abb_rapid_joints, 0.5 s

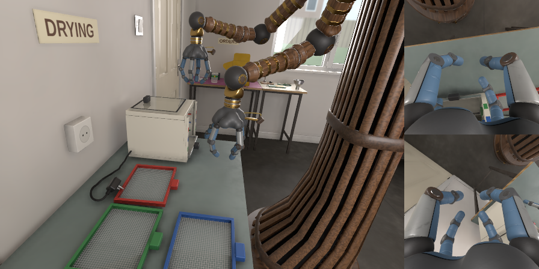R joints 46 48 -85 97 48 -98 -44, 653 -177 252, 0 0 -100, 0 100 0, 60, tips 0 -39 179, 40 0 179, 0 40 179, -40 0 179. L joints 89 -46 -46 109 -34 -73 -88, 409 206 54, 2 6 -100, -71 70 3, 159, tips 0 40 179, 39 0 179, 0 -139 161, -40 0 179. Torso joints 626. Base. Camera 332 1003 450, 20 -90 -39, -97 -24 6
T_ROB_R: MoveAbsJ [46.0,47.5,-85.1,97.2,47.9,-98.4,-44.0], vmax, fine, tool0;
T_ROB_R: g_MoveTo 59.6;
T_ROB_R: Set_thumb [0.0,-39.4,179.0];
T_ROB_R: Set_index [39.8,0.0,178.7];
T_ROB_R: Set_middle [0.0,39.8,178.7];
T_ROB_R: Set_ring [-39.8,0.0,178.7];
T_ROB_L: MoveAbsJ [88.8,-46.4,-46.2,108.9,-34.3,-72.5,-87.9], vmax, fine, tool0;
T_ROB_L: g_MoveTo 158.9;
T_ROB_L: Set_thumb [0.0,39.7,179.1];
T_ROB_L: Set_index [39.4,-0.2,178.5];
T_ROB_L: Set_middle [-0.1,-138.8,161.2];
T_ROB_L: Set_ring [-40.1,-0.5,178.6];
Set_torso [625.6];
Set_base [0.0,0.0,0.0];

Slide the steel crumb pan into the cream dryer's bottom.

T_ROB_R: MoveAbsJ [46.0,47.6,-85.0,97.2,48.0,-98.5,-44.0], vmax, fine, tool0;
T_ROB_R: g_MoveTo 59.8;
T_ROB_R: Set_thumb [0.0,-39.5,179.0];
T_ROB_R: Set_index [40.1,0.0,178.8];
T_ROB_R: Set_middle [0.0,40.2,178.8];
T_ROB_R: Set_ring [-40.2,0.0,178.8];
T_ROB_L: MoveAbsJ [90.8,-38.5,-51.4,102.0,-33.1,-78.1,-75.6], vmax, fine, tool0;
T_ROB_L: g_MoveTo 159.0;
T_ROB_L: Set_thumb [0.0,39.5,178.2];
T_ROB_L: Set_index [40.0,-0.3,178.4];
T_ROB_L: Set_middle [-0.1,-139.4,160.7];
T_ROB_L: Set_ring [-39.8,-0.5,178.4];
Set_torso [624.5];
Set_base [0.0,0.1,0.0];
